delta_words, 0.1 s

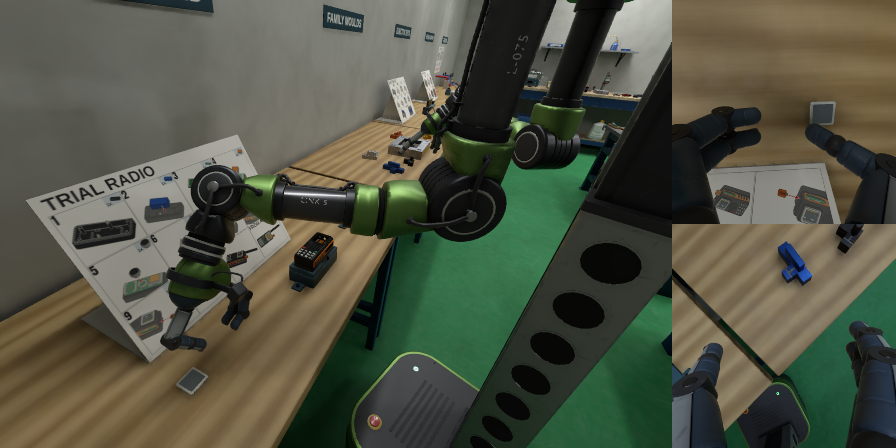R 323 324 1082, -19 88 43, 91 0 40, 126, tips 0 -75 146, 12 74 147, -12 74 147. L -170 426 322, 10 99 -11, -54 -3 -84, 40, tips 0 28 129, 12 -29 131, -12 -29 131. Base. Camera 478, 3 52 85, 100 -6 0

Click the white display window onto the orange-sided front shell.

R right 0i500500500m500500500 L left 24 down 10 near 38 tipaway 5 ccw 5 tipleft 5 open 3t500503501i500499500m500499499 B500500500
